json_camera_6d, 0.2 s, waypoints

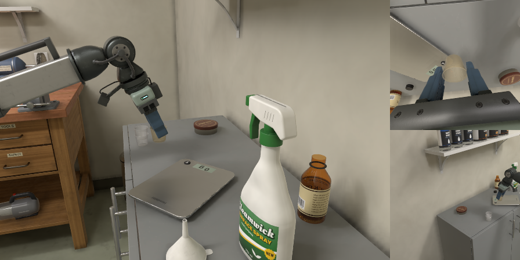R -96 -3 771, 37 82 45, -35 -32 88, 43. Camera 373, -2 -94 -34
{"arm": {"position": [-0.096, -0.003, 0.771], "rotation": [-0.861, 0.479, -0.173, -0.355, -0.320, 0.879], "gripper": 0.043}}

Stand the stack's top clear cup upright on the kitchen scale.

{"arm": {"position": [-0.071, 0.013, 0.725], "rotation": [-0.879, 0.462, -0.117, -0.289, -0.323, 0.901], "gripper": 0.042}}
